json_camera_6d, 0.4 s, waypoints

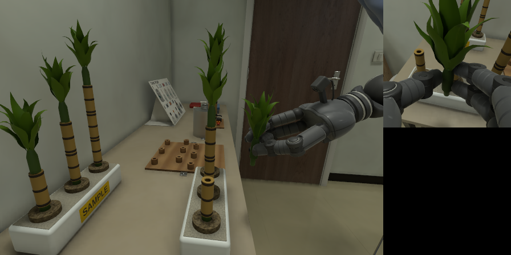R 140 36 403, -92 39 9, -3 -30 95, 10, tips 0 -17 176, 15 15 178, -15 17 178. Base. Camera 344, 1 -96 -29
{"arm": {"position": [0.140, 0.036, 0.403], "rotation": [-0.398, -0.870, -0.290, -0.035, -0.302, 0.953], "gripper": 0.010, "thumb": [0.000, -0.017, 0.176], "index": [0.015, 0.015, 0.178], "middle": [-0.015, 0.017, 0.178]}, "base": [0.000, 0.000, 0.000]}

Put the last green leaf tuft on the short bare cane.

{"arm": {"position": [0.081, 0.033, 0.329], "rotation": [-0.409, -0.863, -0.297, -0.058, -0.300, 0.952], "gripper": 0.000, "thumb": [0.000, -0.008, 0.173], "index": [0.015, 0.007, 0.176], "middle": [-0.015, 0.012, 0.176]}, "base": [0.000, 0.000, 0.000]}
